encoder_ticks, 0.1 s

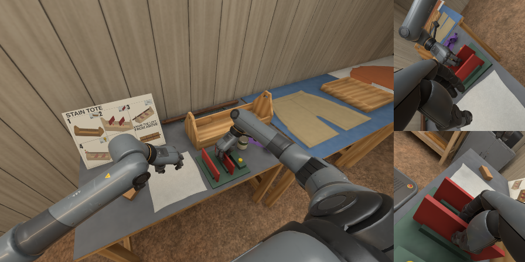R joints 19 49 -15 77 88 -87 -87, 507 -366 69, -3 -1 -100, -2 100 -1, 3, tips 16 38 123, 24 57 124, 6 57 124, -13 41 59. L joints 43 34 -59 117 51 -63 -14, 472 -84 203, 24 0 -97, -1 100 0, 36, tips 17 -20 124, 26 -73 125, 6 -73 125, -13 -40 67. Torso joints 761. Base. Head -25 44. Camera 125 -35 720, 65 -30 -70, -42 -91 0
2263,2603,1873,2925,3048,1061,1064,3,16,38,123,24,57,124,6,57,124,-13,41,59,2543,2431,1379,3375,2627,1337,1883,36,17,-20,124,26,-73,125,6,-73,125,-13,-40,67,761,0,0,2048,1763,2549

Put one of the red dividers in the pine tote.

2256,2633,1900,2983,3069,1032,1109,0,23,73,104,23,40,117,6,38,114,-13,41,58,2542,2431,1379,3376,2626,1337,1884,36,17,-20,124,26,-73,125,6,-73,125,-13,-40,67,762,0,0,2048,1763,2549
